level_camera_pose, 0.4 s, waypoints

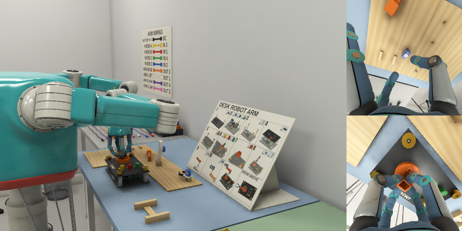R -204 375 1196, 2 100 1, 39 0 -92, 16, tips 0 -15 123, 13 0 123, 0 15 123, -13 0 123. L -201 370 1463, 1 100 0, 2 0 -100, 36, tips 0 24 123, 96 0 109, 0 -25 123, -96 0 108. Base. Camera 450, 0 19 98, 100 1 0
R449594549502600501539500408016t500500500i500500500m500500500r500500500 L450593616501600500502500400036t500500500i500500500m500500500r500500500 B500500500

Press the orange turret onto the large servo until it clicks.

R449594549501600501539500408019t500498500i502500500m500502500r498500500 L450592616500600500502500400036 B499500500
